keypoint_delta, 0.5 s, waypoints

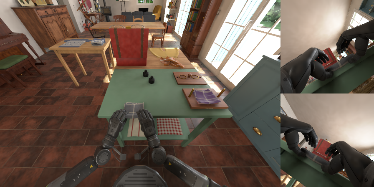R -6 505 306, -37 34 87, -13 -94 31, 38, tips 15 20 124, 21 73 125, 4 74 125, -13 74 121, -28 78 110. L -87 506 306, 37 34 87, -13 94 -31, 38, tips 15 -20 125, 21 -74 125, 4 -73 125, -13 -74 122, -28 -76 109. Base. Head 0 40. Camera 529, 0 71 70, 100 0 0

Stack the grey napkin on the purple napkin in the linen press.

R500503498499487504502513495t500507500i500491500m500491500r500491500l500493500 L500503498501485506497516495t500491500i500509500m500509500r500509500l500509500 B500500500
